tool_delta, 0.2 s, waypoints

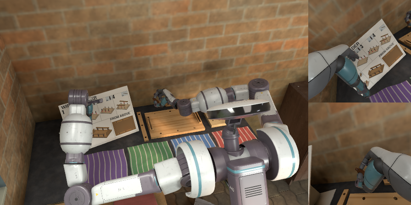R -10 1143 1417, -78 57 24, 1 -38 93, 4, tips 24 40 133, 27 73 135, 9 55 81. L -364 1014 1122, 0 100 0, 22 0 -97, 119, tips 21 14 152, 30 -130 154, 6 -130 154. Base. Camera 1261, -1 63 77, 100 1 0

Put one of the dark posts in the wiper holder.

R500496503502502505496t500503499i501496498m500500499 L500500500
